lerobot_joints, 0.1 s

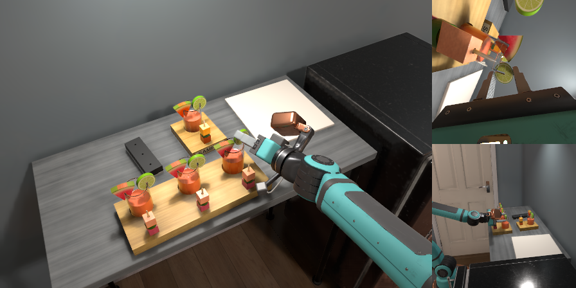R joints -3 -32 140 110 22 -63, 523 101 1004, 90 40 -16, -12 61 78, 38. Base. Camera -83 330 1625, 69 -18 -70, -29 -96 -5
{"j1.pos": -2.6, "j2.pos": -31.8, "j3.pos": 140.0, "j4.pos": 110.4, "j5.pos": 22.3, "j6.pos": -62.8, "grip.pos": 35, "forward.pos": 0.0, "left.pos": 0.0, "turn_left.pos": 0.0}

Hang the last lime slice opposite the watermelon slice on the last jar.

{"j1.pos": -2.5, "j2.pos": -31.9, "j3.pos": 140.0, "j4.pos": 110.4, "j5.pos": 22.3, "j6.pos": -62.8, "grip.pos": 33, "forward.pos": -0.2, "left.pos": 0.0, "turn_left.pos": 0.0}
